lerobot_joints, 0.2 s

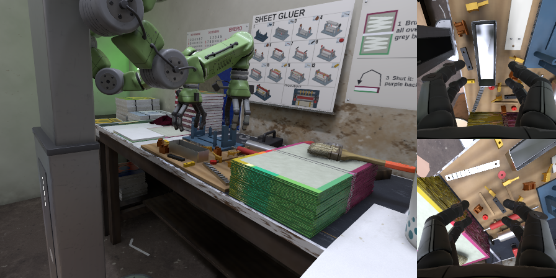R joints -4 -51 88 76 120 148 62, 384 -163 1025, -1 -1 -100, 48 88 -1, 60, tips 18 -38 147, 18 38 146, -18 38 146, -18 -38 147. L joints -35 -39 66 86 116 152 -29, 333 42 984, -1 -1 -100, 100 0 -1, 78, tips 18 47 147, 18 -47 147, -18 -47 147, -18 47 147. Torso joints 824. Base. Camera -244 -763 1185, 63 74 -25, 77 -64 5
{"right_j1.pos": -3.7, "right_j2.pos": -50.7, "right_j3.pos": 87.7, "right_j4.pos": 76.1, "right_j5.pos": 119.6, "right_j6.pos": 148.5, "right_j7.pos": 61.9, "right_grip.pos": 48, "right_thumb_x.pos": 18.4, "right_thumb_y.pos": -38.2, "right_thumb_z.pos": 146.7, "right_index_x.pos": 18.4, "right_index_y.pos": 37.9, "right_index_z.pos": 146.5, "right_middle_x.pos": -18.4, "right_middle_y.pos": 37.9, "right_middle_z.pos": 146.5, "right_ring_x.pos": -18.4, "right_ring_y.pos": -37.5, "right_ring_z.pos": 146.8, "left_j1.pos": -35.0, "left_j2.pos": -38.7, "left_j3.pos": 66.5, "left_j4.pos": 86.2, "left_j5.pos": 116.3, "left_j6.pos": 151.8, "left_j7.pos": -28.8, "left_grip.pos": 61, "left_thumb_x.pos": 18.4, "left_thumb_y.pos": 46.9, "left_thumb_z.pos": 147.0, "left_index_x.pos": 18.4, "left_index_y.pos": -46.6, "left_index_z.pos": 146.9, "left_middle_x.pos": -18.4, "left_middle_y.pos": -46.6, "left_middle_z.pos": 146.9, "left_ring_x.pos": -18.4, "left_ring_y.pos": 46.6, "left_ring_z.pos": 146.9, "t1.pos": 823.8, "forward.pos": 0.0, "left.pos": 0.0, "turn_left.pos": 0.0}

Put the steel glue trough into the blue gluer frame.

{"right_j1.pos": -4.0, "right_j2.pos": -48.2, "right_j3.pos": 87.3, "right_j4.pos": 73.5, "right_j5.pos": 119.4, "right_j6.pos": 148.5, "right_j7.pos": 62.2, "right_grip.pos": 48, "right_thumb_x.pos": 18.4, "right_thumb_y.pos": -38.2, "right_thumb_z.pos": 146.7, "right_index_x.pos": 18.4, "right_index_y.pos": 38.5, "right_index_z.pos": 146.8, "right_middle_x.pos": -18.4, "right_middle_y.pos": 38.5, "right_middle_z.pos": 146.8, "right_ring_x.pos": -18.4, "right_ring_y.pos": -37.8, "right_ring_z.pos": 146.8, "left_j1.pos": -33.7, "left_j2.pos": -37.3, "left_j3.pos": 66.1, "left_j4.pos": 84.7, "left_j5.pos": 117.0, "left_j6.pos": 151.4, "left_j7.pos": -29.7, "left_grip.pos": 62, "left_thumb_x.pos": 18.4, "left_thumb_y.pos": 47.0, "left_thumb_z.pos": 147.2, "left_index_x.pos": 18.4, "left_index_y.pos": -47.0, "left_index_z.pos": 146.9, "left_middle_x.pos": -18.4, "left_middle_y.pos": -47.0, "left_middle_z.pos": 146.9, "left_ring_x.pos": -18.4, "left_ring_y.pos": 47.0, "left_ring_z.pos": 146.9, "t1.pos": 823.9, "forward.pos": 2.5, "left.pos": 5.7, "turn_left.pos": 0.5}
